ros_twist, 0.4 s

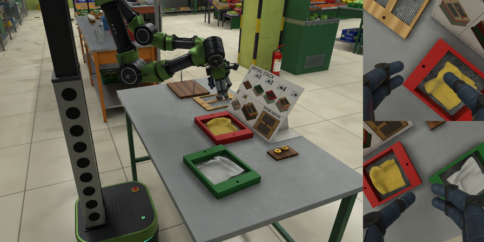R 504 -389 282, 25 -1 -97, -33 -94 -8, 22, tips 0 -20 146, 12 19 146, -12 19 147. L 626 -100 190, 4 23 -97, 59 -79 -17, 57, tips 0 38 146, 12 -37 146, -12 -37 146. Base. Camera -14 -1404 746, 28 84 -46, 95 -32 -1

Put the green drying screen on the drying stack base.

right_twist: {linear: {x: 0.001, y: -0.009, z: -0.003}, angular: {x: 0.00, y: -0.01, z: 0.00}}
right_gripper: {position: 0.023}
right_thumb: {thumb_x: 0.000, thumb_y: 0.000, thumb_z: 0.000}
right_index: {index_x: 0.000, index_y: 0.000, index_z: 0.000}
right_middle: {middle_x: 0.000, middle_y: 0.000, middle_z: 0.000}
left_twist: {linear: {x: 0.001, y: -0.008, z: -0.001}, angular: {x: 0.01, y: 0.00, z: 0.00}}
left_gripper: {position: 0.058}
left_thumb: {thumb_x: 0.000, thumb_y: 0.000, thumb_z: 0.000}
left_index: {index_x: 0.000, index_y: 0.000, index_z: 0.000}
left_middle: {middle_x: 0.000, middle_y: 0.000, middle_z: 0.000}
cmd_vel: {linear: {x: -0.008, y: -0.200}, angular: {z: -0.329}}
